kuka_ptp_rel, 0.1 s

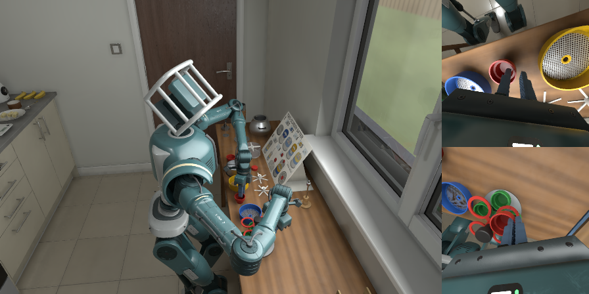R joints 76 62 -83 123 -92 85 -149, 361 -220 138, -6 11 -99, 48 -87 -12, 3. L joints 88 43 -121 128 -108 60 58, 291 134 37, -6 -11 -99, 50 86 -12, 19. Torso joints 415. Base. Camera 105 -1045 1057, 6 85 -53, 100 -9 -3

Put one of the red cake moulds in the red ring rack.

R: PTP_REL {A1 -0.52, A2 0.03, A3 -0.29, A4 0.04, A5 -0.61, A6 -0.50, A7 0.01}
R: GRIP(0.0)
